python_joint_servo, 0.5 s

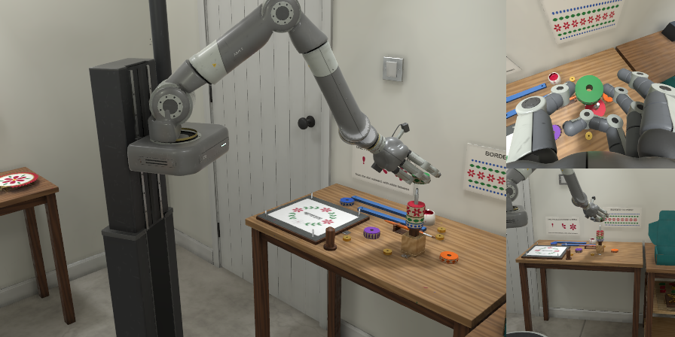R joints -23 47 2 107 -10 -31 106, 713 338 257, 65 45 -61, 58 -82 1, 47, tips 0 -39 175, 30 55 178, 0 32 179, -30 -25 119. Torso joints 919. Base. Camera 861 -1340 853, -37 87 -33, 93 38 -3
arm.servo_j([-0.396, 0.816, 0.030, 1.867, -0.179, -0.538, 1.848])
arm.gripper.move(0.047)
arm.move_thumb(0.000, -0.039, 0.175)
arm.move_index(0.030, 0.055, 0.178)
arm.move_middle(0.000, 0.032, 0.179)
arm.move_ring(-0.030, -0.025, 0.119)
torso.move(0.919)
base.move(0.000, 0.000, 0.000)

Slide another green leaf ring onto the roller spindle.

arm.servo_j([-0.331, 0.810, 0.050, 1.915, -0.214, -0.585, 1.859])
arm.gripper.move(0.033)
arm.move_thumb(0.000, -0.029, 0.173)
arm.move_middle(0.000, 0.017, 0.175)
